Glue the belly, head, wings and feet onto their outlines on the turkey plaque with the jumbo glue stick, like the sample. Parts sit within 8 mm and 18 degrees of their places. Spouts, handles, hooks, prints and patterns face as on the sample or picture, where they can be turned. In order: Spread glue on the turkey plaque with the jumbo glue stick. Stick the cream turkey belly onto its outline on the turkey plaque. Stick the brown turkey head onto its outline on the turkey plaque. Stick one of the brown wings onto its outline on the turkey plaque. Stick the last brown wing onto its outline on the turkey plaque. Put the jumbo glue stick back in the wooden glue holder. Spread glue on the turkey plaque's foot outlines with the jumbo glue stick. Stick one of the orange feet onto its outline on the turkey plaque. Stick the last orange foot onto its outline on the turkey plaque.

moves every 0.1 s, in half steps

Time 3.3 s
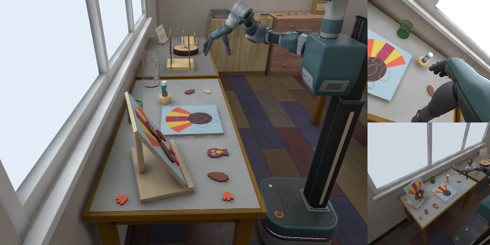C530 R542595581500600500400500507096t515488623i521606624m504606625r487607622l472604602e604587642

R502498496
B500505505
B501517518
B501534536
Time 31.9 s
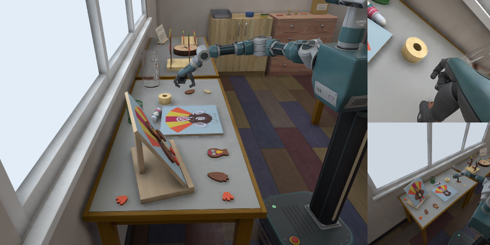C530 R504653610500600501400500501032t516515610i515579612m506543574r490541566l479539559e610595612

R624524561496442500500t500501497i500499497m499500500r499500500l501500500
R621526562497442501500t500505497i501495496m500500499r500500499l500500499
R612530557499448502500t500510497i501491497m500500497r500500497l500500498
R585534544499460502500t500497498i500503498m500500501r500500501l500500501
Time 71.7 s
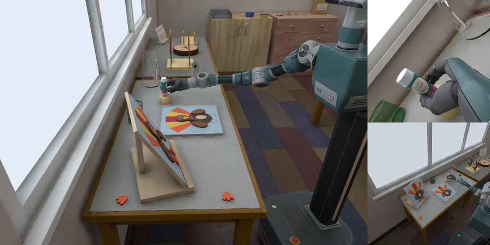C530 R474648595429514431431508572027t515528623i523569625m507570625r490543556l478541551e606634593

R503502499
R503502499
R503500499
R503500499
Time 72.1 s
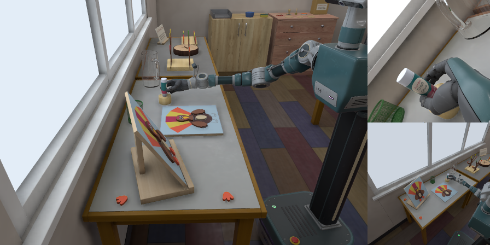C530 R474649596429514431431508572027t515528623i523569625m507570625r490543556l478541551e605634592

R501502498
R502502496
R504502497
R503502499
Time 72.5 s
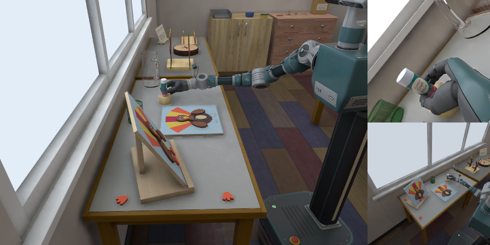C530 R474650595429514431431508572027t515528623i523569625m507570625r490543556l478541551e605635592

R503502499
R503502499
R503500499
R503502499
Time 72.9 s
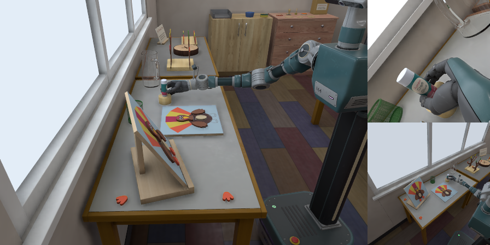C530 R474651596429514431431508572027t515528623i523569625m507570625r490543556l478541551e605636591

hold
R503502499
R503502499
R504504497
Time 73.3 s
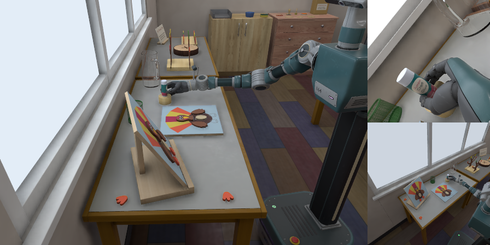C530 R474652596429514431431508572027t515528623i523569625m507570625r490543556l478541551e605636590

hold
R503502499
R501502498
R501502498
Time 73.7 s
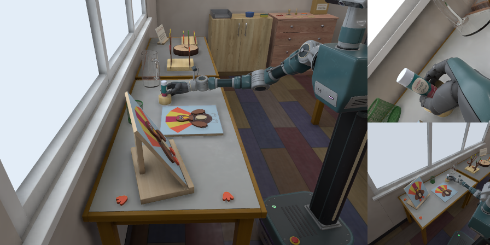C530 R474653595429514431431508572027t515528623i523569625m507570625r490543556l478541551e604637589

R503500499
R503502499
hold
hold
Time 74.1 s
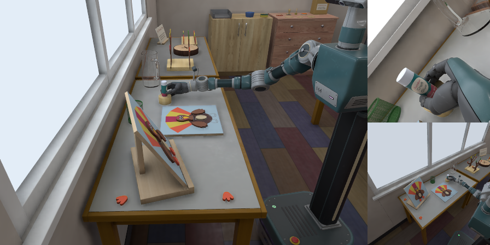C530 R474654596429514431431508572027t516528623i523569625m507570625r490543556l478541551e604638589

R504502497
R503502499
R501498498
hold
R503498499
R504496500
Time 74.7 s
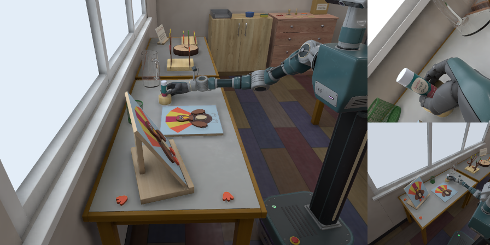C530 R474653596429514431431508572027t516527623i523568625m507570625r490543556l478541551e604637589

hold
R505496498
R504494495
hold
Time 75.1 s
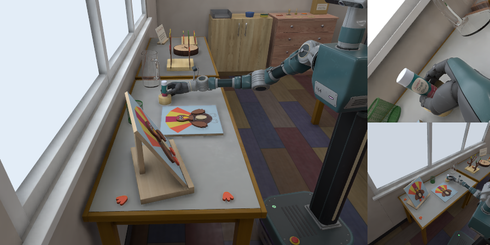C530 R474653596429514431431508572027t515528623i523568625m507570625r490543556l478541551e605637590

R502498496
R501502498
R501502498
R502502496
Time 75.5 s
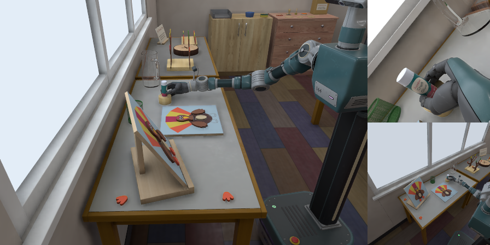C530 R474653596429514431431508572027t515528623i523569625m507570625r490543556l478541551e604637589

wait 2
R502500496
R500498496
hold
R498496499
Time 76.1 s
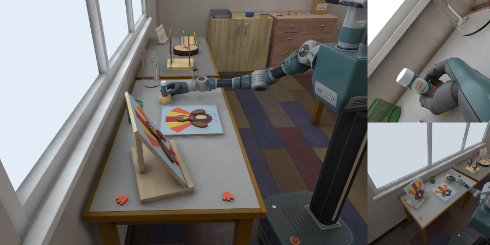C530 R474653595429514431431508572027t515527623i523568625m507570625r490543556l478541551e604637589

R499496502
R502496501
R504494502t501518495i499492497m499492498
R502494501
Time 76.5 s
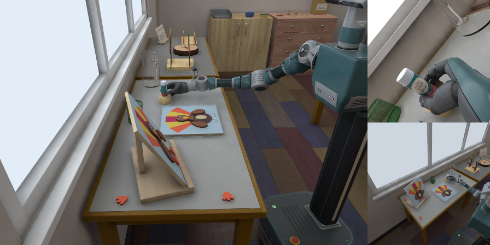C530 R473653596429514431431508572027t516527624i523568625m506570625r490543556l478541551e604637589

R501498498
R501500498
R504502497
hold
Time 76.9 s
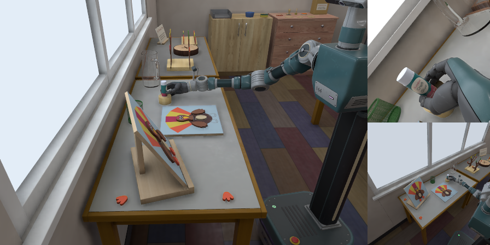C530 R473653596429514431431508572027t516527624i523568624m506569625r490543556l478541551e604637589

R503502499
R502502501
hold
R505498503
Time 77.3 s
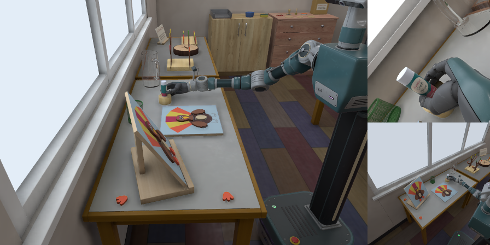C530 R473653596429514431431508572027t516527624i523568624m506569625r490543556l478541551e604638588

Rt499518495m500493498
R506498501
R507496499
R503498499
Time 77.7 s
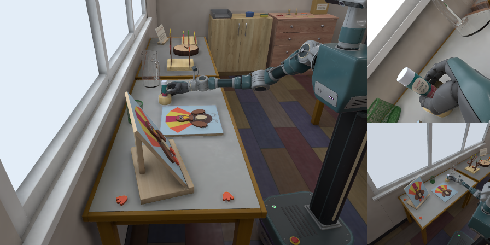C530 R474653596429514431431508572027t516527624i523568624m506570625r490543556l478541551e605637589

hold
R501500498
R503502499
hold
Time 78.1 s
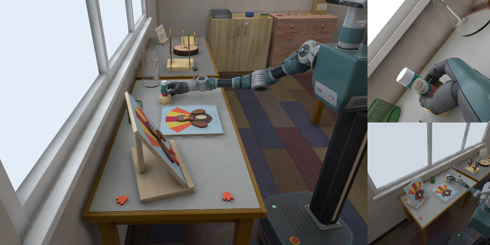C530 R474653596429514431431508572027t516527624i523568624m506569625r490543556l478541551e604638589

hold
R505498498
hold
R504500497
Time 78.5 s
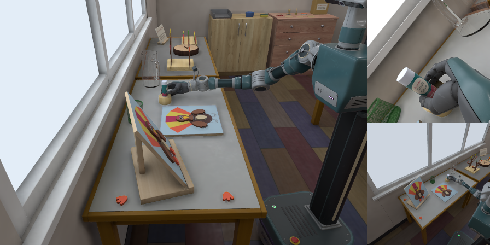C530 R474653596429514431431508572027t516527624i523568624m506570625r490543556l478541551e605638589

hold
R504502497
Rt499518494m500492497
R504502495
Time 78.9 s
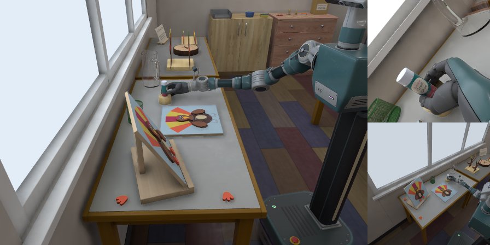C530 R474653596429514431431508572027t516527624i523568624m506570625r490543556l478541551e605638589

R504500493
hold
R503496495
R501496494
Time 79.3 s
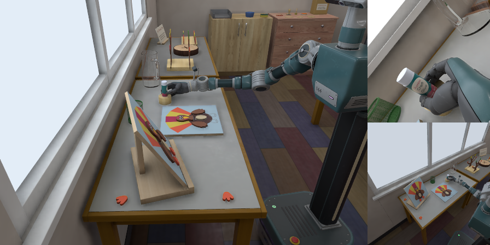C530 R474653595429514431431508572027t515528623i523569624m506570625r490543556l478541551e605638589

hold
R500494496
R499494497
R499496497
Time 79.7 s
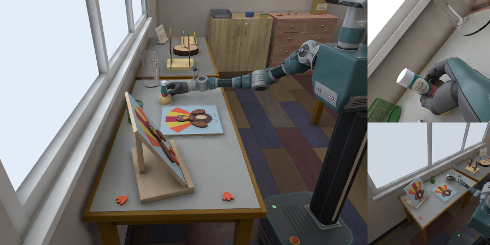C530 R474653595429514431431508572027t514528623i523569624m506570625r490543556l478541551e605637589

R501500498
R502502496
R502502496
R502502496
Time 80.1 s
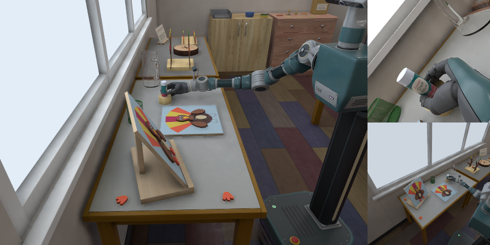C530 R474653595429514431431508572027t515528623i523569624m506570625r490543556l478541551e604638589

hold
R499498497
hold
hold
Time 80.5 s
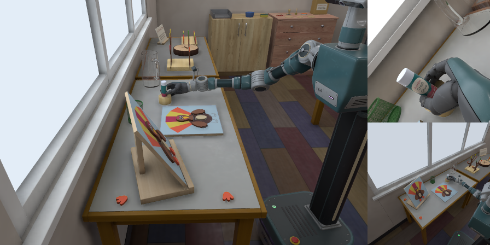C530 R473653595429514431431508572027t515527623i523568624m506570625r490543556l478541551e604638589

R498496499
R501496498
hold
R503500499
